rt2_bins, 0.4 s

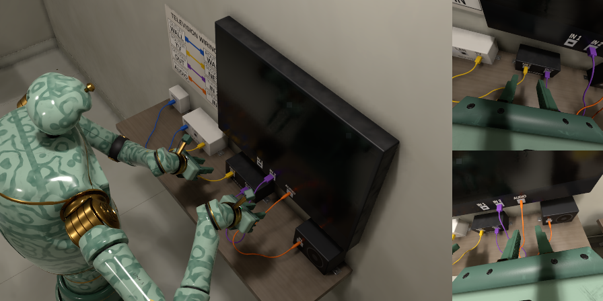R 491 -314 1047, 76 15 -64, 20 -98 0, 31. L 469 -35 973, 76 10 -65, 13 -99 0, 39. Base. Camera 55 -926 2169, 32 58 -75, 87 -50 -1

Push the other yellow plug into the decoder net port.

0 128 128 128 128 128 128 184 106 125 130 128 128 128 165 128 128 128
